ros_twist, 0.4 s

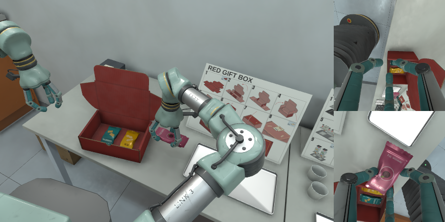R 504 -219 134, 0 0 -100, -99 16 0, 55, tips 0 -38 147, 29 18 146, -29 19 146. L 443 197 216, 0 -21 -98, 82 56 -12, 34, tips 0 25 147, 22 -12 147, -22 -13 147. Base. Camera -18 -334 746, 72 17 -67, 29 -96 6

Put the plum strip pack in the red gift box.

right_twist: {linear: {x: 0.005, y: 0.135, z: 0.003}, angular: {x: 0.00, y: 0.00, z: -1.26}}
right_gripper: {position: 0.053}
right_thumb: {thumb_x: 0.000, thumb_y: 0.000, thumb_z: 0.000}
right_index: {index_x: 0.000, index_y: 0.000, index_z: 0.000}
right_middle: {middle_x: 0.000, middle_y: 0.000, middle_z: 0.000}
left_twist: {linear: {x: 0.000, y: 0.001, z: 0.000}, angular: {x: 0.00, y: 0.00, z: 0.00}}
left_gripper: {position: 0.034}
left_thumb: {thumb_x: 0.000, thumb_y: 0.000, thumb_z: 0.000}
left_index: {index_x: 0.000, index_y: 0.000, index_z: 0.000}
left_middle: {middle_x: 0.000, middle_y: 0.000, middle_z: 0.000}
cmd_vel: {linear: {x: 0.000, y: 0.000}, angular: {z: 0.000}}
